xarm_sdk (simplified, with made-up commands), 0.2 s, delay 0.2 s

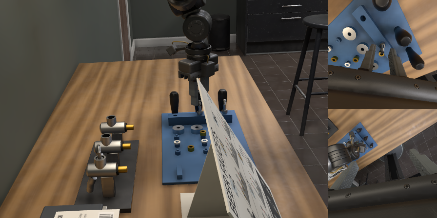R 457 20 511, 0 0 -100, 0 -100 0, 110. L 409 202 81, 0 0 -100, -44 -90 0, 28. Camera 67 1291 552, 35 -85 -40, -93 -36 -5
right.set_servo_cartesian([456.6, 19.8, 510.9, 180.0, 0.0, 0.0])
right.set_gripper_position(850)
left.set_servo_cartesian([408.9, 201.7, 80.5, 179.8, 0.1, -26.2])
left.set_gripper_position(219)

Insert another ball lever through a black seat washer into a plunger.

right.set_servo_cartesian([456.4, 19.8, 510.9, 180.0, 0.0, 0.0])
left.set_servo_cartesian([409.0, 201.8, 73.4, 179.8, 0.1, -26.3])
